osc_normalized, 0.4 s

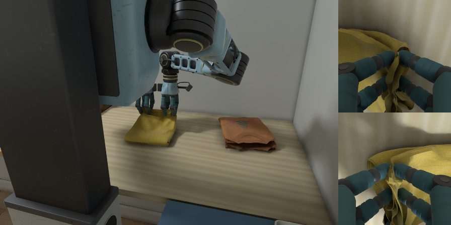R 466 -62 73, -11 0 -99, -99 -6 11, 0, tips 19 -10 128, 19 6 126, -19 9 128, -19 -8 128. L 460 45 72, -11 -1 -99, 99 7 -11, 0, tips 19 10 128, 19 -7 127, -19 -9 128, -19 8 128. Base. Camera -441 -352 465, 88 28 -38, 30 -95 -2

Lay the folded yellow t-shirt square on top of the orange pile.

[0.016, 0.003, -0.036, -0.012, 0.008, 0.000, 1.00, 0.000, 0.000, 0.000, 0.000, 0.000, 0.000, 0.000, 0.000, 0.000, 0.000, 0.000, 0.000, 0.022, -0.001, -0.037, 0.000, 0.000, 0.000, 1.00, 0.000, 0.000, 0.000, 0.000, 0.000, 0.000, 0.000, 0.000, 0.000, 0.000, 0.000, 0.000, 0.000, 0.000, 0.000]
